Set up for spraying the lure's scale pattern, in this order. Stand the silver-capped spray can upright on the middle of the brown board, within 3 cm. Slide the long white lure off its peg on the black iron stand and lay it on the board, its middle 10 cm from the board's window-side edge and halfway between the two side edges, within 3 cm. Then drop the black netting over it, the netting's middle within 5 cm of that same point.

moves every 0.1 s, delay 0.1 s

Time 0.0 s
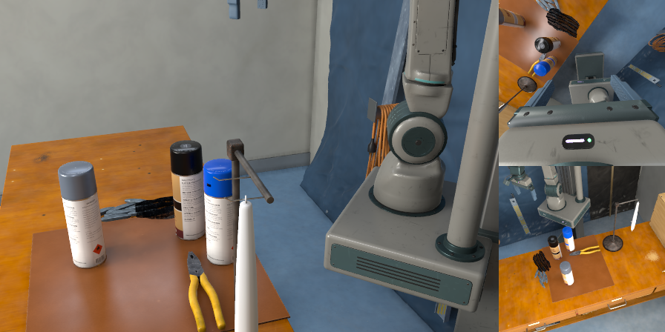C526 R499554533500600500546499589110e583515516

hold
R495503497500499500500
R487507491500498500500
R476514484500496500500
R466519477500495500500
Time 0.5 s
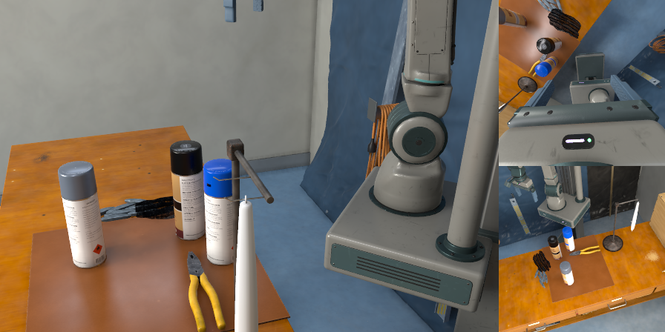C526 R496556530500600500544499590110e581515516

R459523473500494500500
R457524472500494500500
R456525471499493500500
R457525471499493501500
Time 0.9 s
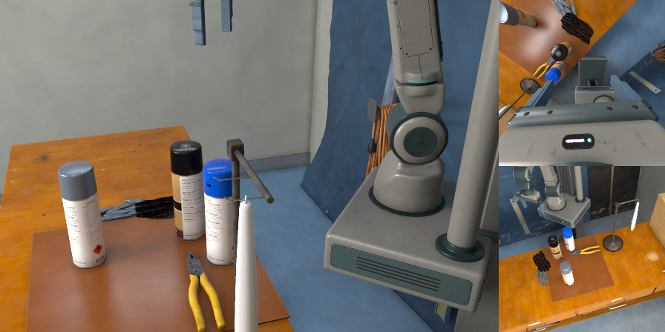C526 R479565520501600501536499593110e568517517

R457525471500493501500
R457524471500494501500
R456524471500494500500
R456525471499493500500
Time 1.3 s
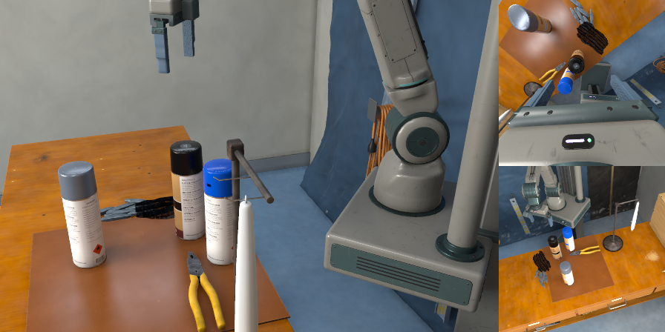C526 R462575508501600500527499596110e551522515

R457526472500493501500
R458526472500494501500
R458527472500495501500
R458529472499495500500
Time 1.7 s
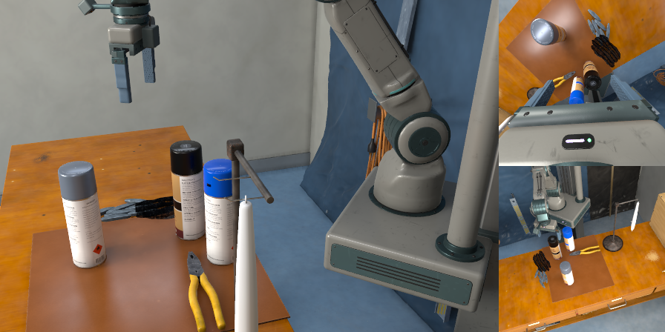C526 R445585496501600500519499598110e533531512

R459532473499495501500
R461533475500496501500
R464534476500497501500
R467535478500498500500
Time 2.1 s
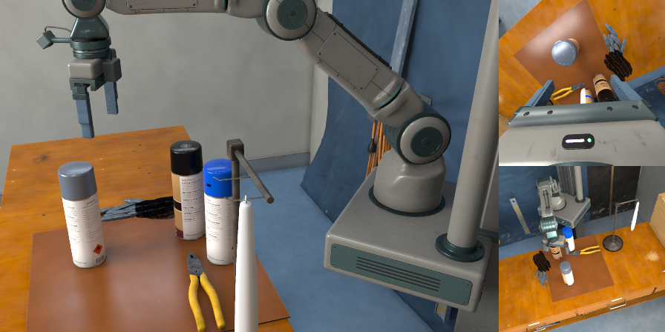C526 R428598485500600500512500599110e515547506

R474530483
R481522488500499501500
R490512494
hold
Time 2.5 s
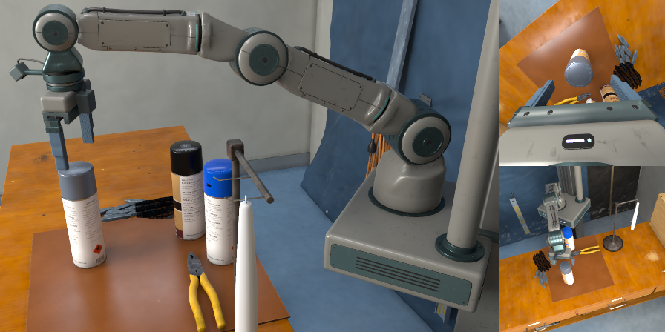C526 R418609479500600500511500599110e503566499

R499500500
R500499500
hold
hold
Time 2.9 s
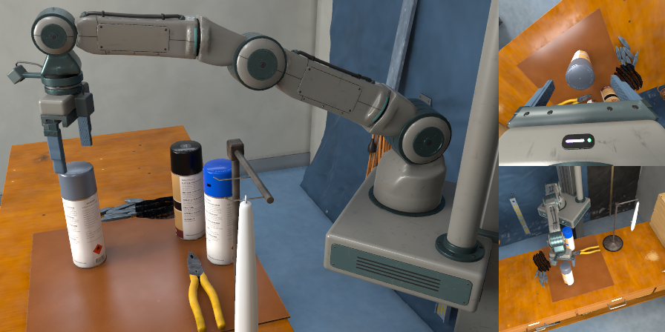C526 R418610479500600500510500599110e502569498

hold
R500501500500500500496
R500508500
R500517499500500499492
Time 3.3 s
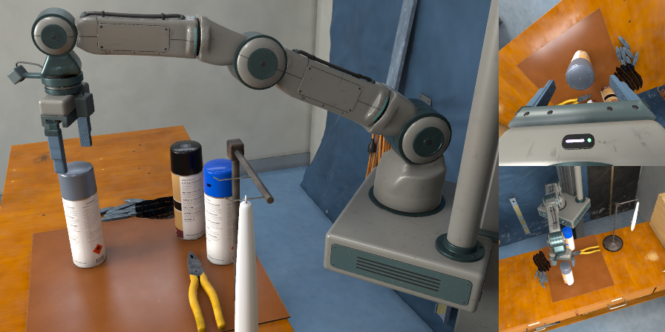C526 R418610479500600500510500599106e502568498

R500529499
R499537499500500500493
R500539499
R500536499500500500497
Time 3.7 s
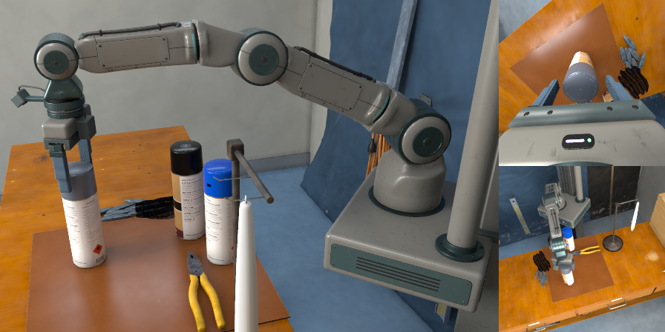C526 R418622478500600500510500599091e503567499

R500529499
R500519500
R500509500
R500503500
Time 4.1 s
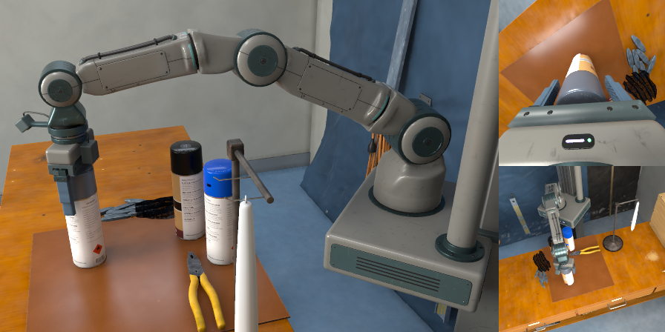C526 R418633478501600500510500599088e503567500

hold
hold
R501499500500500500473
hold
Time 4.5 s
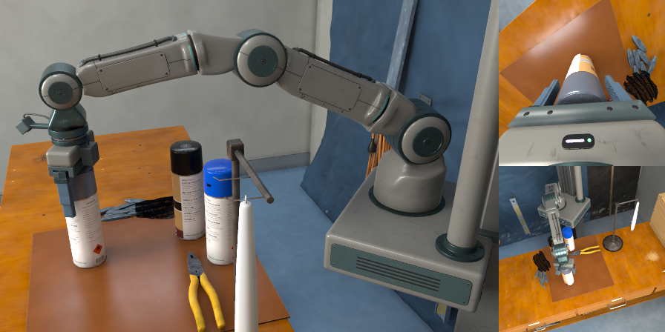C526 R418633478501600500510500599088e502567500

R500500500
hold
hold
hold
R500490500
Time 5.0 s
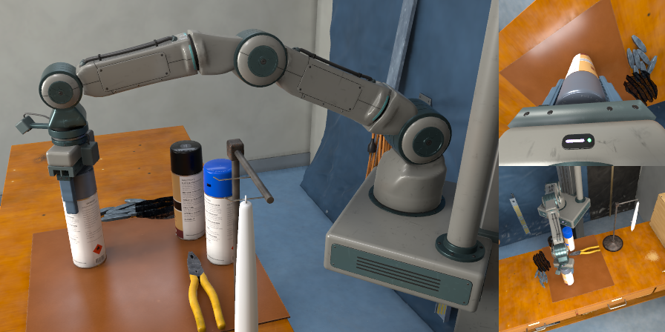C526 R418633478501600500510500599066e503567500

R502480500
R511473498
R522474495
R533482491
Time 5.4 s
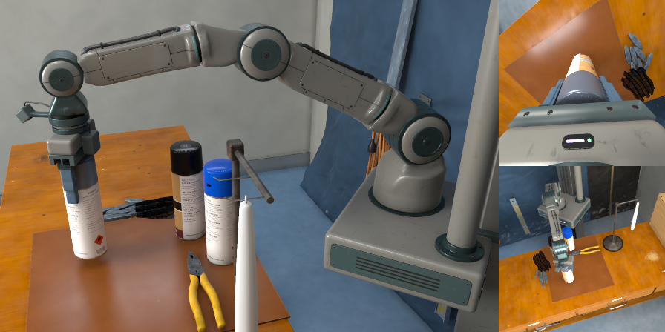C526 R420626477501600500510500599066e504564500

R541492489
R545499488
R545500489
R541504489
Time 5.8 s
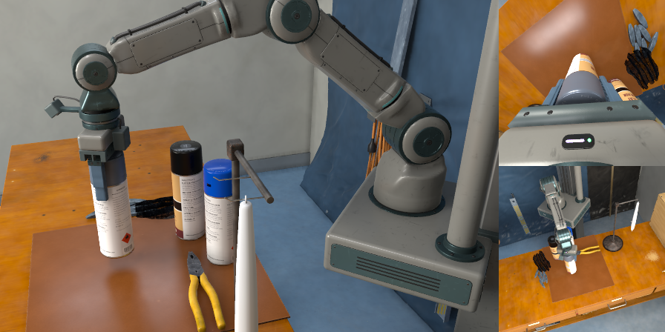C526 R436624473500600500510500599066e516547501

R536509491
R523517494
R511521497
R503519499
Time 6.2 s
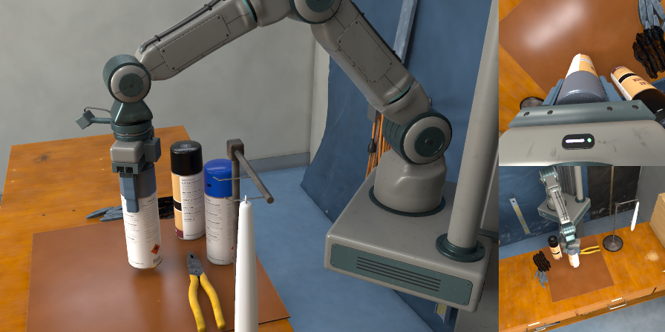C526 R449629470500600500510500599066e525539500

R500512500
R500504500
R500502500500500500534
hold
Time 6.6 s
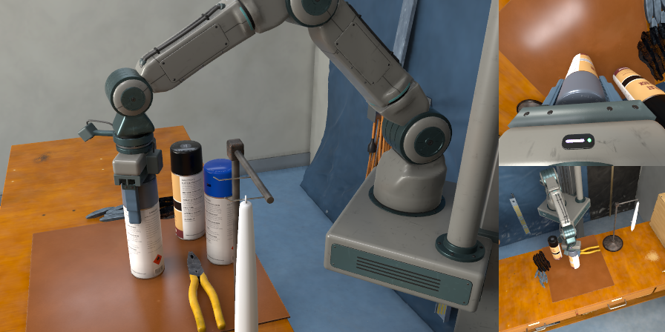C526 R449633469500600500510500599068e524540500

hold
hold
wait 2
R500488500
R501475500
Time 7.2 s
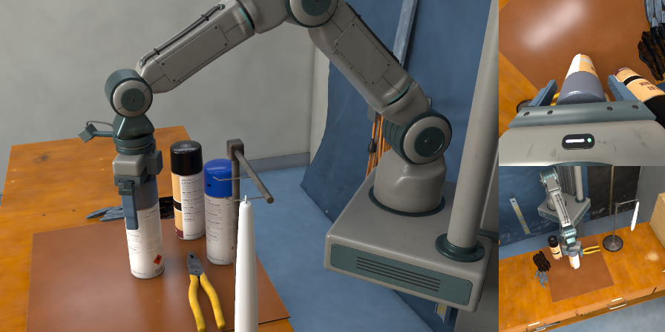C526 R449633469501600500510500599100e524540500

R501458500
R503449499500500501500
R509445494500500503500
R519449486500500506500
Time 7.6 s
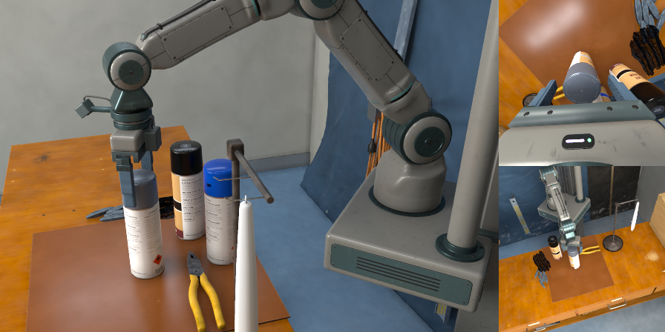C526 R449619469500600500510500599100e528536501

R531462477500500510500
R539477471501499513500
R544487467501499515500
R546490465501499515500
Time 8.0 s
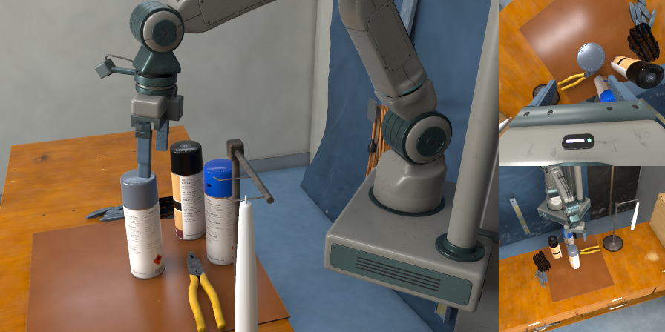C526 R460603461487599500510501600100e544526500

R546492465500500515500
R546492466500499515500
R544492465500499516500
R544492463501499516497
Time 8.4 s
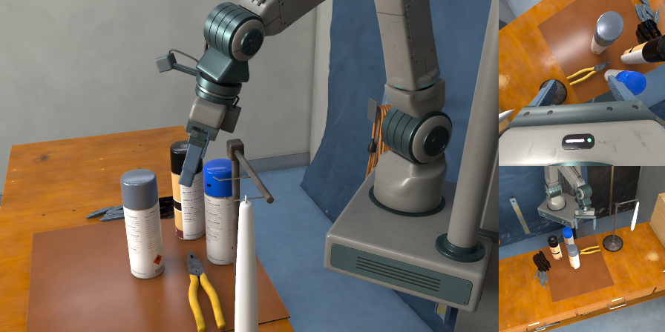C526 R478600447466594501509502600100e563519501

R542493460501499516500
R540493459501499517500
R538494457500498517497
R537494455500498518493
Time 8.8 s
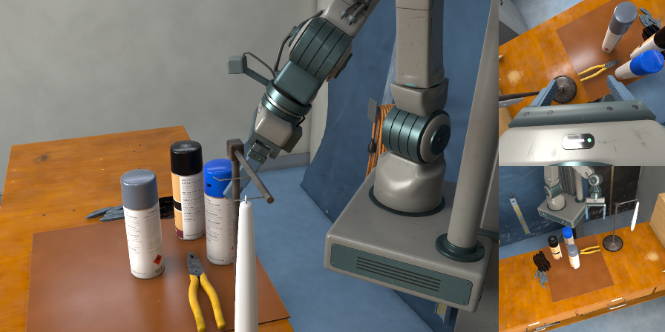C526 R495597431445584501506503600097e573517500

R535495454501498518500
R534495452501498519495
R532496450500498519500
R530496449500497520493
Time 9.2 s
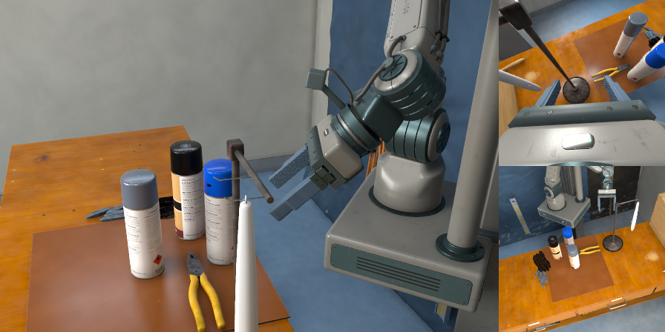C526 R510594413426567500502502600085e573519491

R528497448500497520500
R526497448501497520495
R525497449501497519500
R523498452501497518500
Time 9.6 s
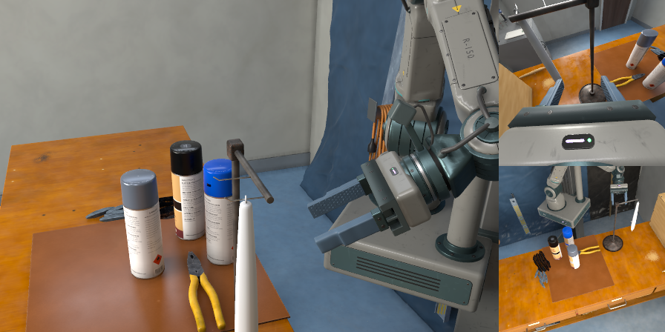C526 R522593392411545497497502600073e572527472

R518498463500497514500
R512499475500498510500
R505498488500499505500
R502499496500499502497
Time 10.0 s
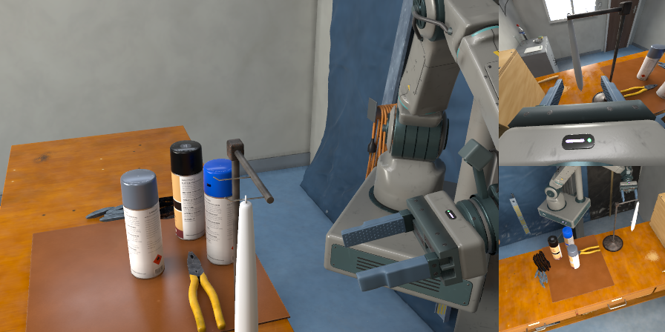C526 R529592376404526494493501600073e575536457

hold
R500500502500500500500
R499500501
hold
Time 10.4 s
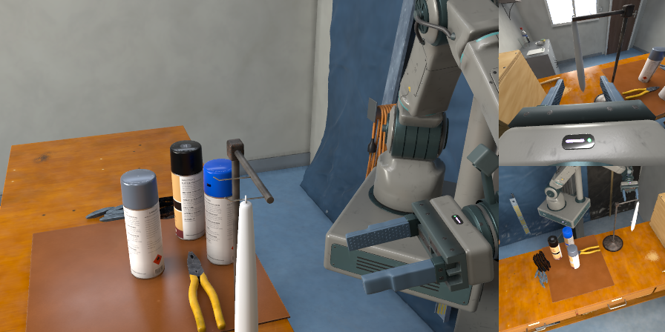C526 R530592375403524493493500600070e575537456

hold
hold
R491502499500500500497
R479504497500500500493
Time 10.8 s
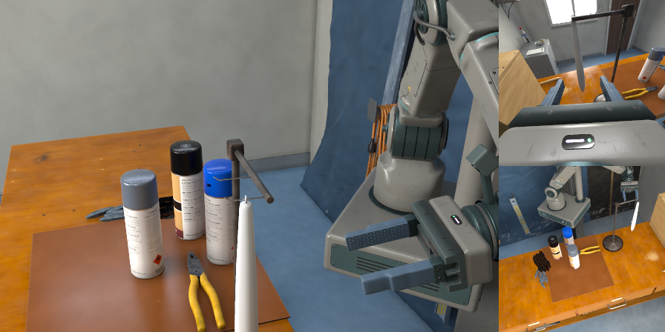C526 R530592375403524493493500600070e575537456

R464508494
R455509493500500500486
R452510493
R454510495500500500493
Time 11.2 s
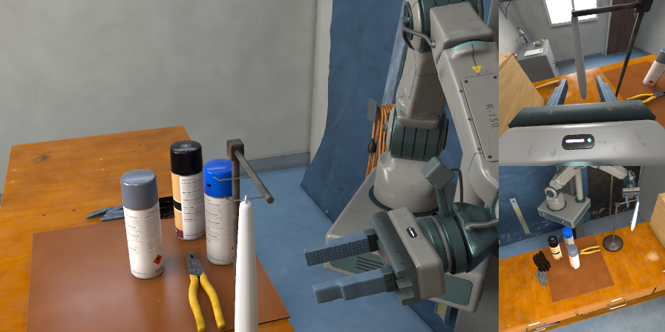C526 R515595372403524494493500600056e571539454

R461509496
R468508497500500500497
R478505498
R486503500
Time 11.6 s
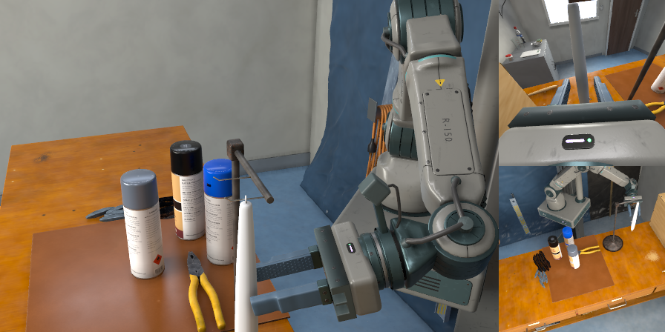C526 R500599371403524494494500600046e564543452

R494501500
hold
hold
R500500500500500500460
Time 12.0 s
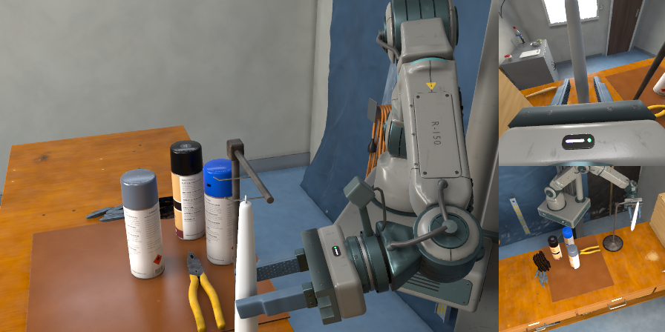C526 R497599370403524494493500600046e562544452

R500500500500500500460
R500500500500500500469
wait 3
R500499500500493500500
R499499499500486500500
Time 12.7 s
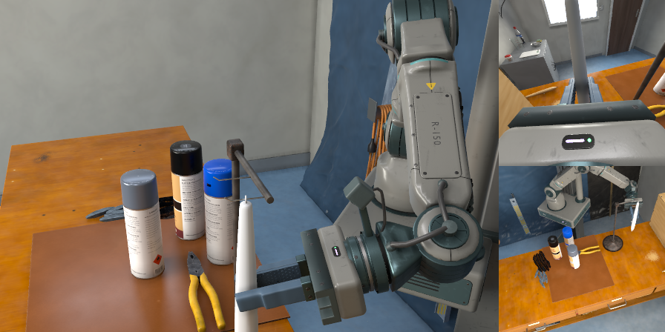C526 R497599370403524494493500600023e562544451

R498499499500482500500
R497499498500483500500
R495499498500489500500
R493499498
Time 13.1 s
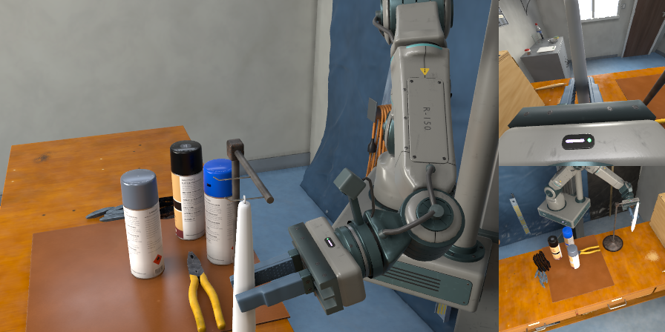C526 R496599370407524473472500596023e562538459

R492499497
R492499497
R492499498
R492499498
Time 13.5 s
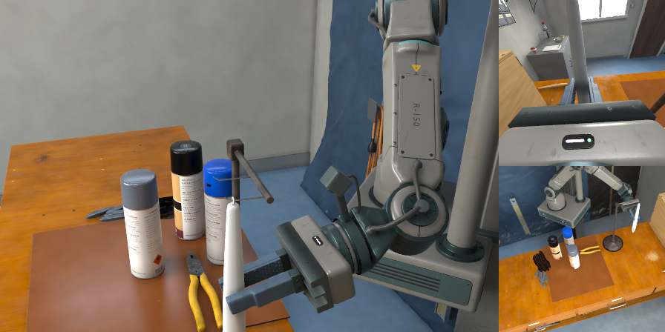C526 R493599369408524470469500595023e560538460

hold
hold
hold
hold
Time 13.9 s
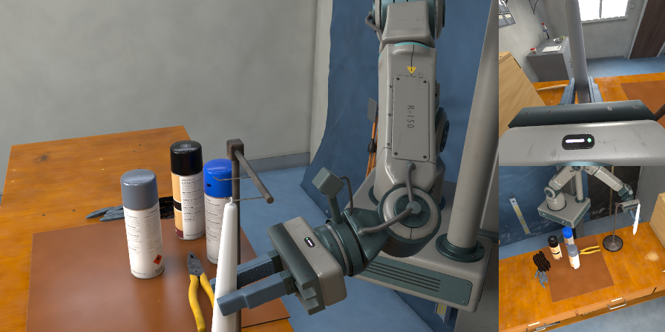C526 R491599368408524470469499595023e560538459

hold
hold
R499499501
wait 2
R500499501
hold
R499499500499500500505
R495499499
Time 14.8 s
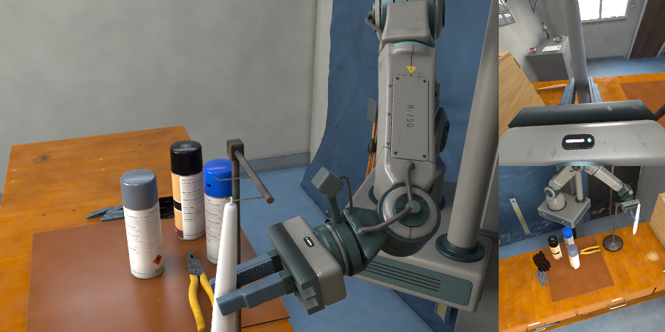C526 R491599368408524470469499595023e559538459

R491498498499500502500
R489498497499500503500
R488497496498500503500
R488496496499500502500
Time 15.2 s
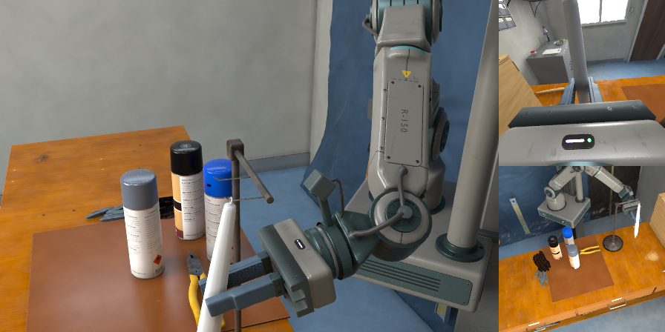C526 R488599367407521470469499595023e558540458

R488496497499500502500
R491496498499500503500
R493497498498500504500
R493497498498500505500
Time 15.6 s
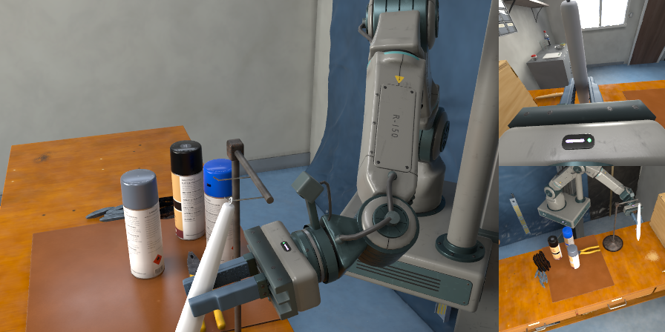C526 R484597366406517469469500595023e557541457

R493496498498500506500
R493496498498500507500
R494496499498500507500
R496497499
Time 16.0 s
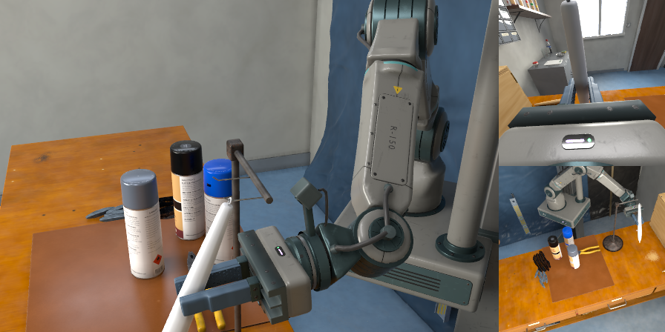C526 R481596365405508469469500595023e556543455

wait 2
R499499500
hold
R497498500499499504500
R493496499497499509500
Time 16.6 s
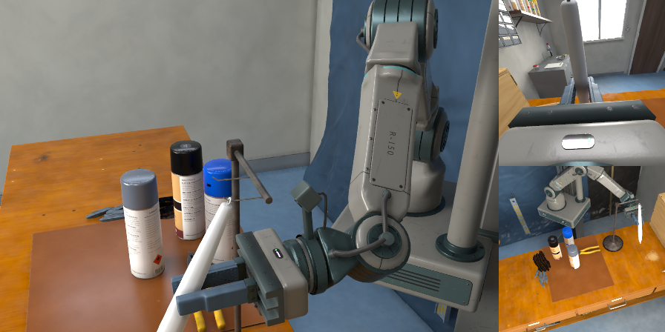C526 R481596364405505469469500595023e556544454

R491494498496499512500
R491493497495500513500
R491493497495500513500
R491493497495500514500
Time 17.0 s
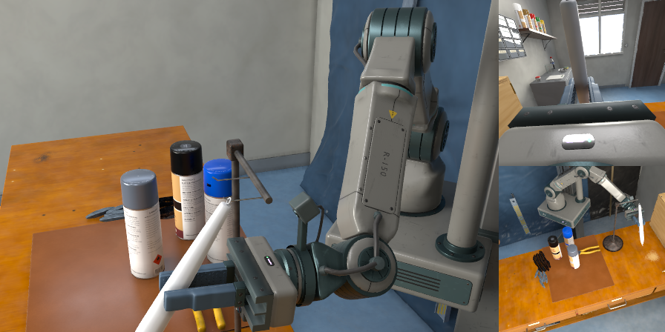C526 R477593363406488469469500595023e555548450

R491493498496500511500
R492494498498500506500
R491493498
R490492498
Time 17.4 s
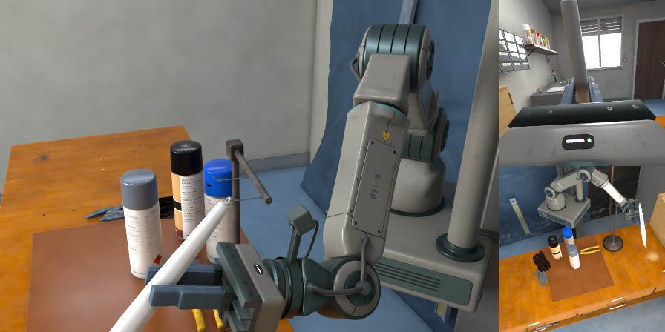C526 R474590362408475470469500595023e553553447

R491493498
hold
hold
hold
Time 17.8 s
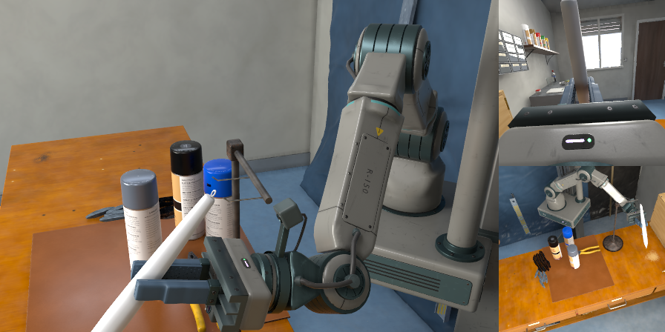C526 R471588362408475470469500595023e552553447

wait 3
R501500500
hold
hold
R500499500
hold
R502502500500500498500
R504506499502500494500
R507511499503500490500
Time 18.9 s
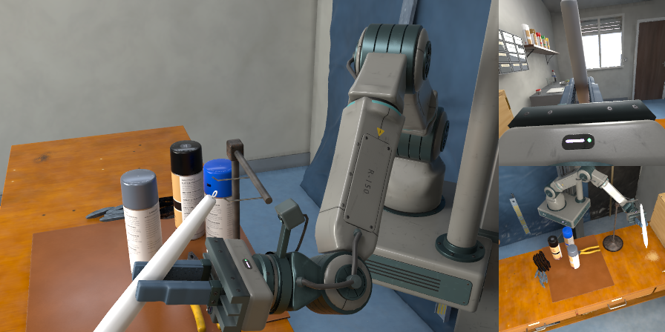C526 R472589361408476470469500595023e553553447

R509516498505500485500
R511520497506500482500
R512522497506500480500
R514521499506499480500
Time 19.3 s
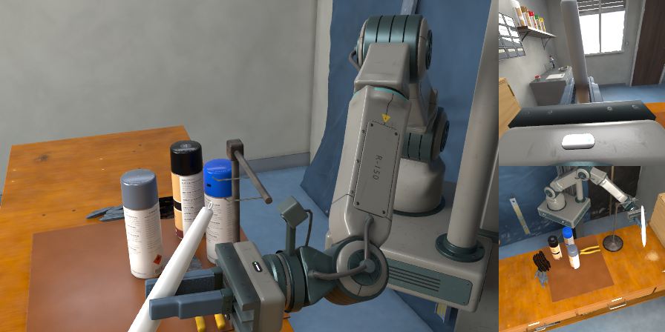C526 R475595360405496469469500595023e553550449

R517519503507499480500
R522515508507499480500
R528511513507498480500
R531509518507498480500
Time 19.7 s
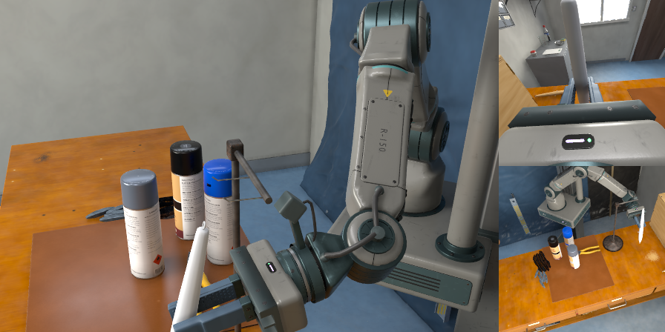C526 R482603361408525469468500595023e554545454

R532508521507498480500
R533507521507498480500
R534507520508497481500
R534505524508497481500
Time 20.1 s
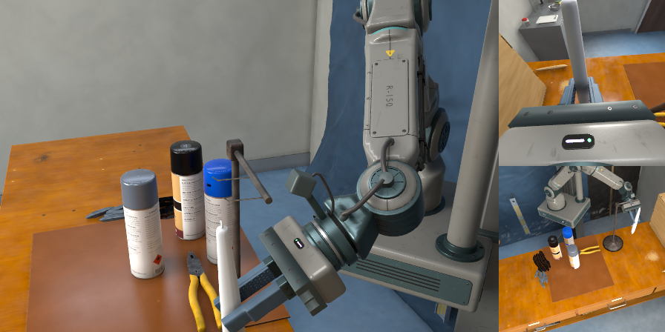C526 R495606369420552470465500594023e556536464

R533503530509496482500
R530498539511494483500
R527494548512491486500
R522490555512489489500
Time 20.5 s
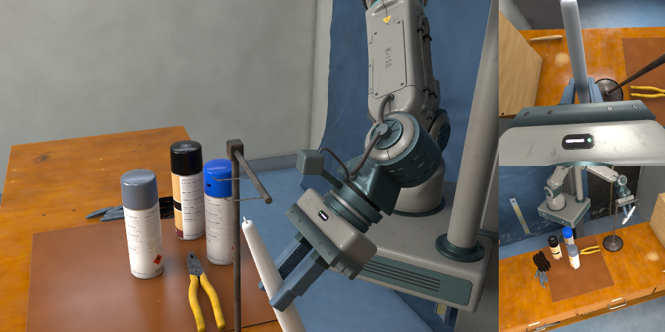C526 R508608380437573474459497591023e557529475

R518487558512488492500
R514486559513487493500
R511486559514487494500
R506486557514486494500
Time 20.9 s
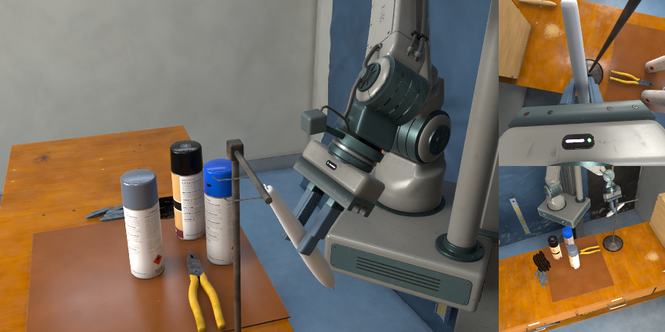C526 R516603403451584478444489582023e566520494

R499486553514485494500
R490488548514485494500
R481491542514485494500
R472493535514485494500
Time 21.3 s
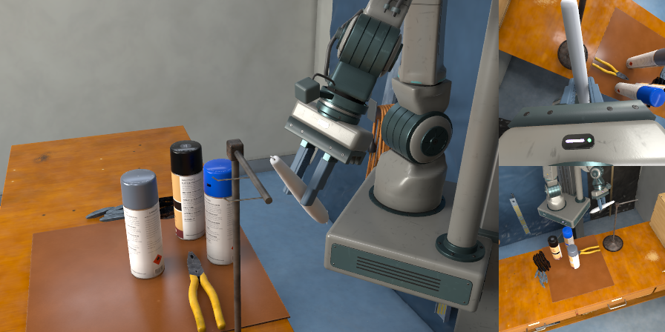C526 R516598424462591485427481566023e578516506

R463494528514485494500
R455496521514485494500
R448499514513486494500
R443501509512486494500
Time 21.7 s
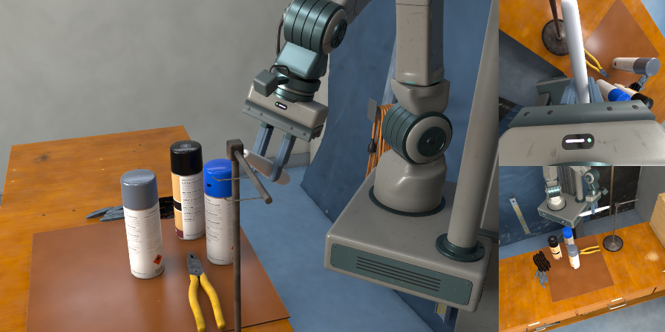C526 R503595436472596496414477545023e571517505

R441501505512487495500
R440501502512487495500
R441502500512487495500
R440503501511487495500
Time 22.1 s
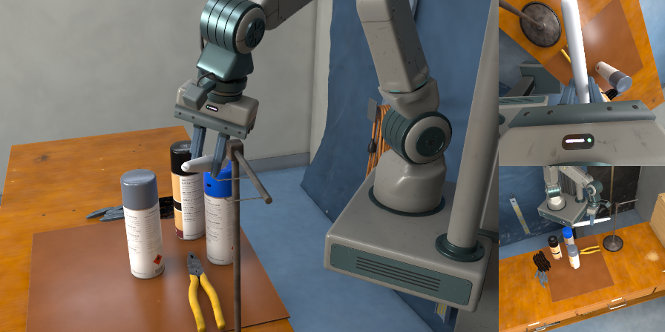C526 R479595438480598509405479524023e548525499

R440504502511487496500
R442508505511487496500
R444515507511487496500
R447525511511488496500
